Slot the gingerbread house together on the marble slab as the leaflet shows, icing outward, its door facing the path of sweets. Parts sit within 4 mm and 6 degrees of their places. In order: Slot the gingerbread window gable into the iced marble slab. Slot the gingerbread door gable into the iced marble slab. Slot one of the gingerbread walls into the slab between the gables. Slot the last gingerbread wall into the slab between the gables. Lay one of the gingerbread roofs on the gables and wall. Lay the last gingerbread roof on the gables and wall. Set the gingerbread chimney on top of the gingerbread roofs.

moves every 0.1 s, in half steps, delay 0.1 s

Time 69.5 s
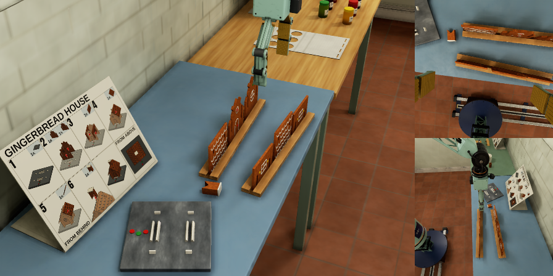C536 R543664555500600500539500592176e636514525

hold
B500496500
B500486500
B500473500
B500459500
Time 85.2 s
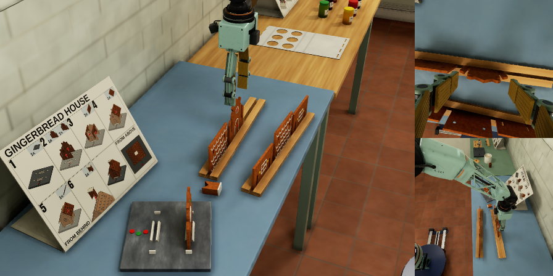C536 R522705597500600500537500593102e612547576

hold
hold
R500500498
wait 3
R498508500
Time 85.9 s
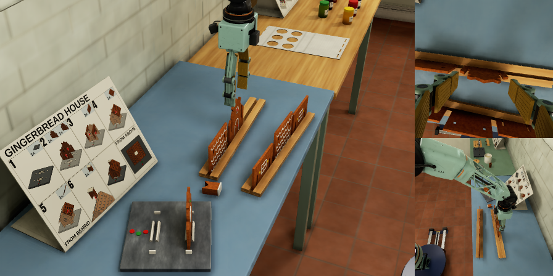C536 R522705597500600500537500593102e612547576

R498520500
R500536500
R502544500
R500546500
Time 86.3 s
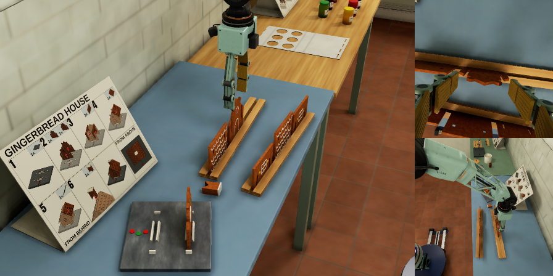C536 R522711597500600500537500593102e609550576

R500542500
R500530500
R502520500
R500510500
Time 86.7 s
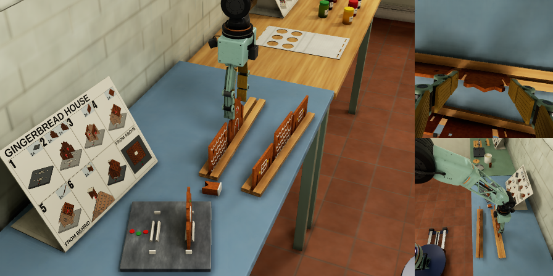C536 R522718597500600500537500593102e606553577

hold
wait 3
R500500500500500500477
hold
hold
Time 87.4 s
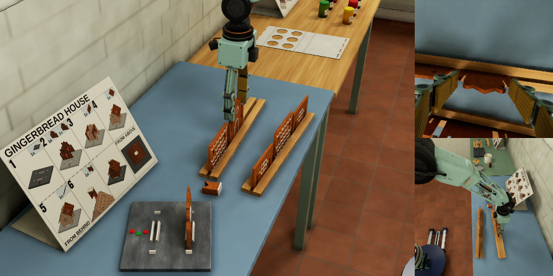C536 R522718597500600500537500593102e606553577

hold
hold
hold
R500492500
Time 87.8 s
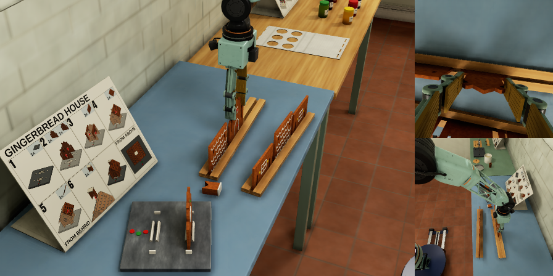C536 R522718597500600500537500593081e606553577

R500476500
R500448500
R500420500
R500414500
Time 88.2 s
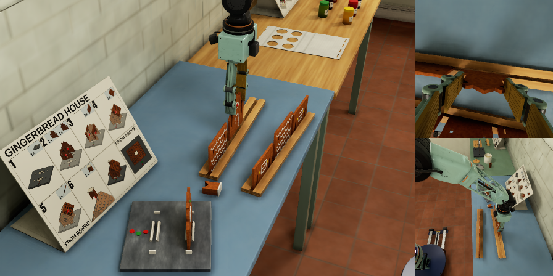C536 R522709597499600500537500593081e611548576

R500428500
R498456502
R500480502
hold
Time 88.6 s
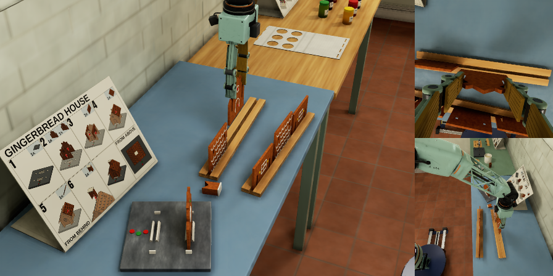C536 R522698597499600500537500593081e615544575

hold
hold
R500490500
R500474498
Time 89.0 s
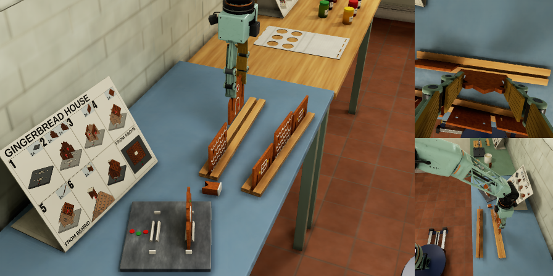C536 R522697597500600500537500593081e615544575

R498446496500498500500
R495422490500492500500
R481410464500472500500
R468414435500448498500
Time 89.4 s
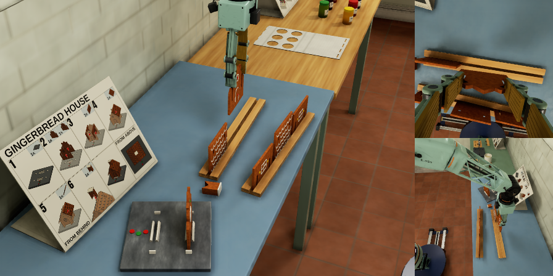C536 R521684594499600500529501596081e620538572

R456438412502426498500
R450468403502414498500
R449490397500408498500
R449500395498406498500
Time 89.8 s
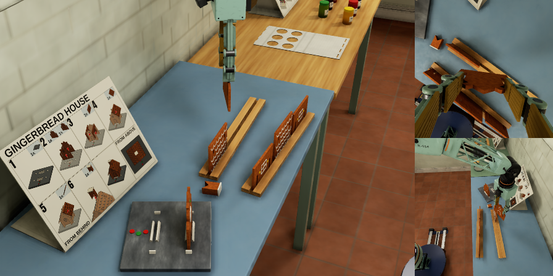C536 R510675572500600501464499593081e617539561

R451508397498406500500
R451510399498406502500
R451516397498406502500
R451518399498408502500
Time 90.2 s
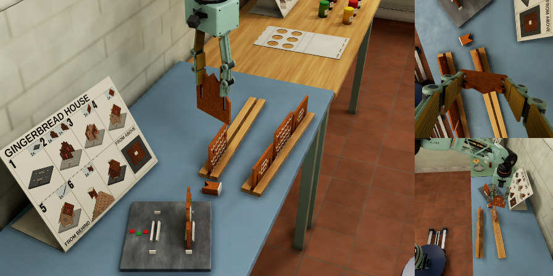C536 R502677554501600501418500558081e610546551

R453522399498408502500
R453524399498408502500
R453526401498408502500
R451528401498408502500
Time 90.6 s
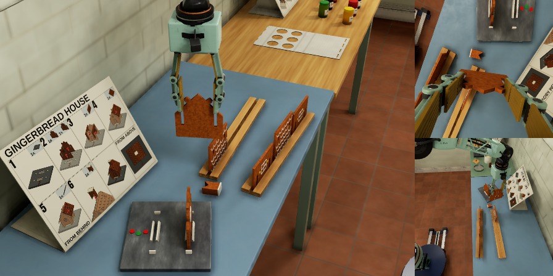C536 R492681534501600501400501495081e602555540

R450530403498408502500
R450532403498408502500
R452534403498408502500
R450536405498408502500
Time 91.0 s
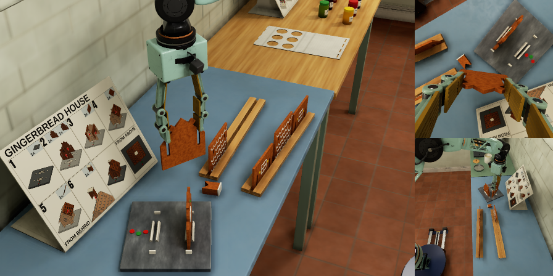C536 R481688511502600501431502428081e593568529

R450540407496408504500
R450546407496410504500
R448558407498418504500
R450566409498432502500
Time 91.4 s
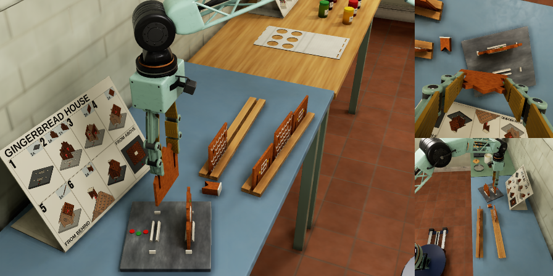C536 R473696494501600501479501402081e585587518

R460572432498456502500
R475568462498480504500
R487548485498494504500
R494528497498500504500
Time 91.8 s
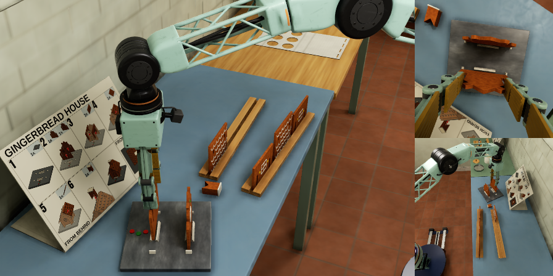C536 R467710484501600501501501400081e579604511

R498512502
hold
hold
hold
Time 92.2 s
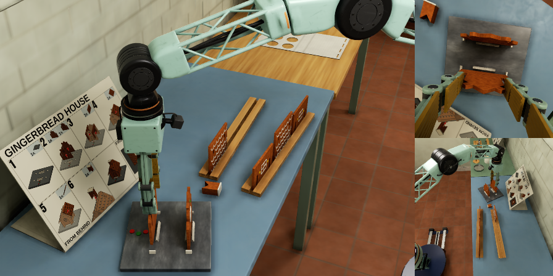C536 R467711484500600500500500400081e579603512

R500504500
R500508500
R500516500
R498518500
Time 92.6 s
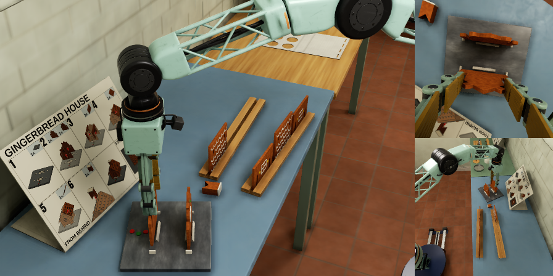C536 R467713484500600500500500400081e579603512

R498520500
R498518502
R498512502
R498508500
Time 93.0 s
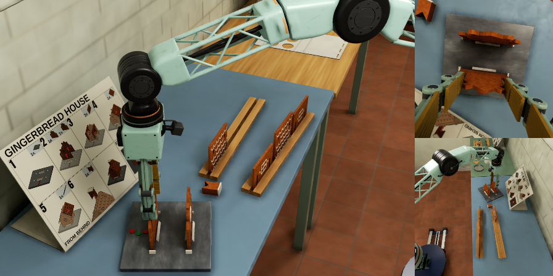C536 R467716485500600500500500400081e578605512

hold
hold
hold
R500502500500500500521
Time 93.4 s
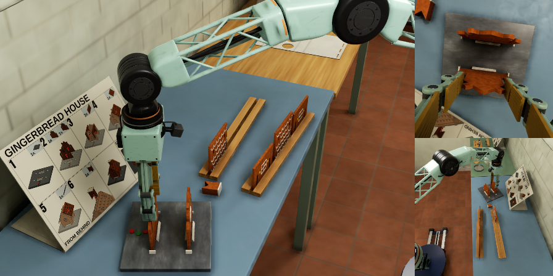C536 R466716484500600500500500400081e578605512

hold
hold
hold
hold
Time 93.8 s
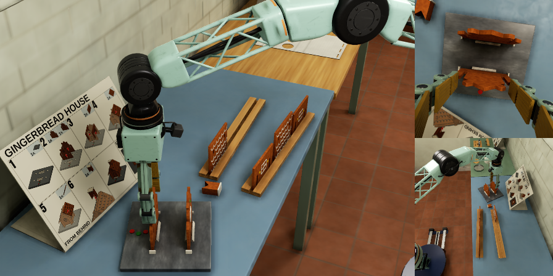C536 R466717484500600500500500400102e578605512

hold
hold
hold
hold
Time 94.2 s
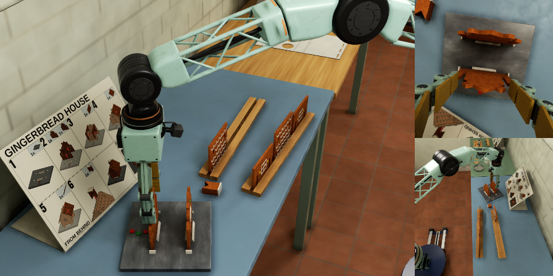C536 R466717484500600500500500400102e578605512

R500490500500500500540
R502478502
R506456505
R513440509500502500500
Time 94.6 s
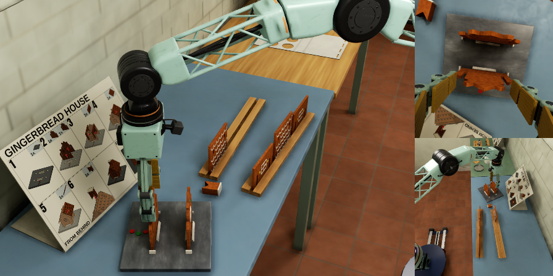C536 R467712485500600500500500400122e579603512

R536430527498510498500
R560434550497518494500
R580446571497524490500
R589462580495526488500
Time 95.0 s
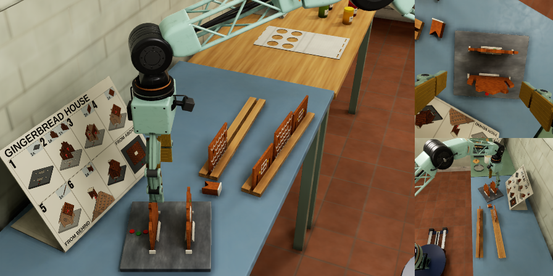C536 R480699496503600498487498401142e587582518

R597482587497528486500
R600492591497530486500
R600502589497530484500
R601508587497530484500
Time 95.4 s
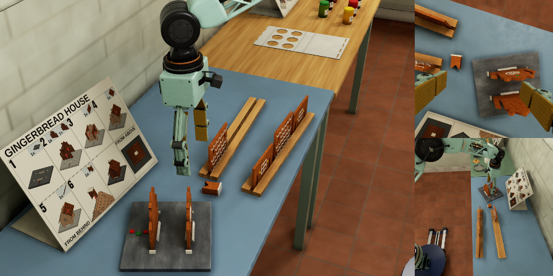C536 R497697512508600494469497405142e597563531

R599516587499526484500
R601522585501522486500
R601526583501514488500
R601530581
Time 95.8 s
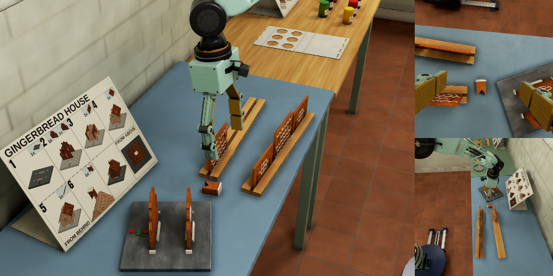C536 R520702531513599491453498412142e604552542

R598536577
R588538568
R564536548
R540532530
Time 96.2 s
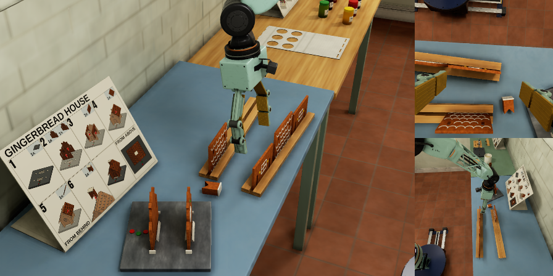C536 R536709543514599491453498412142e610546550

R517528514
R506522505
R500512500
hold
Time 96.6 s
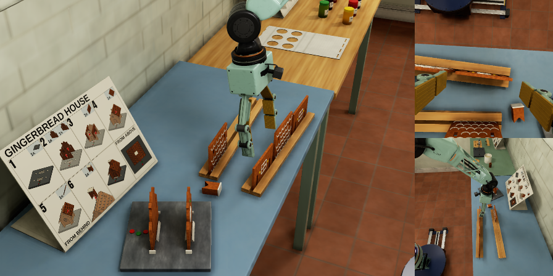C536 R537713544516598491454500411142e608547550

hold
R500508500
R500520500
R500538500
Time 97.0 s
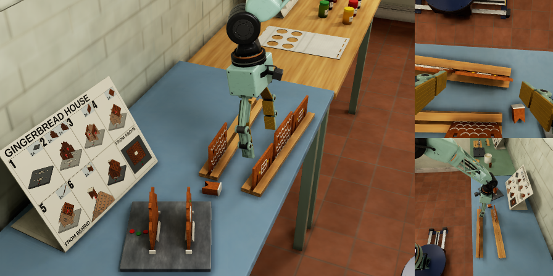C536 R537715544516598492454500411142e607548550

R500548500
R500550500
R500544500
R500534500
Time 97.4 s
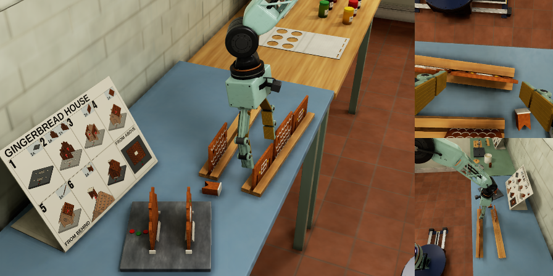C536 R537725544516598492454500411142e603554550

R500522500
R500510500
hold
hold
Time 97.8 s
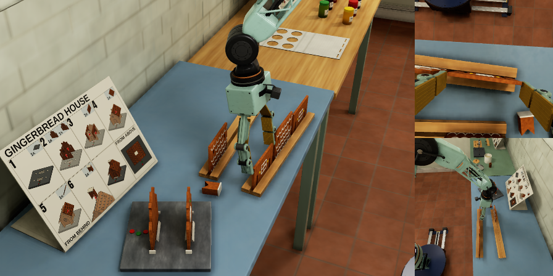C536 R537728544516598492454500411142e601556550

hold
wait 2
R500500500500500500492
hold
hold
